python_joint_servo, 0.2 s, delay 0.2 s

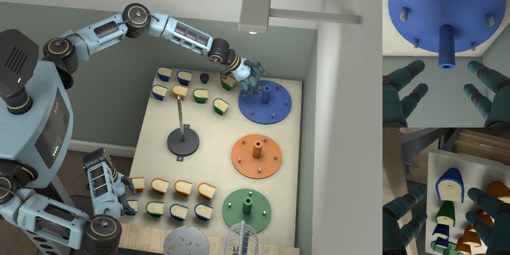R joints 86 18 -117 130 -125 86 -162, 300 -57 79, 30 -12 -94, -18 97 -18, 56, tips 19 -36 131, 19 36 131, -19 36 131, -19 -36 131. L joints 85 54 -114 59 -85 20 100, 685 465 117, 71 2 -71, -2 100 0, 55, tips 19 36 131, 19 -36 131, -19 -34 131, -19 33 131. Torso joints 759. Base. Camera 671 -664 1537, -12 53 -84, 99 16 -4
right.servo_j([1.502, 0.313, -2.051, 2.275, -2.180, 1.500, -2.832])
right.gripper.move(0.056)
right.move_thumb(0.019, -0.036, 0.131)
right.move_index(0.019, 0.036, 0.131)
right.move_middle(-0.019, 0.036, 0.131)
right.move_ring(-0.019, -0.036, 0.131)
left.servo_j([1.481, 0.949, -1.985, 1.028, -1.489, 0.346, 1.741])
left.gripper.move(0.055)
left.move_thumb(0.019, 0.036, 0.131)
left.move_index(0.019, -0.036, 0.131)
left.move_middle(-0.019, -0.034, 0.131)
left.move_ring(-0.019, 0.033, 0.131)
torso.move(0.759)
base.move(0.000, 0.000, 0.000)

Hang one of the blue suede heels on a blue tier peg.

right.servo_j([1.502, 0.312, -2.051, 2.276, -2.180, 1.501, -2.831])
left.servo_j([1.367, 0.867, -1.883, 0.866, -1.332, 0.344, 1.544])
left.gripper.move(0.056)
left.move_middle(-0.019, -0.036, 0.132)
left.move_ring(-0.019, 0.036, 0.131)
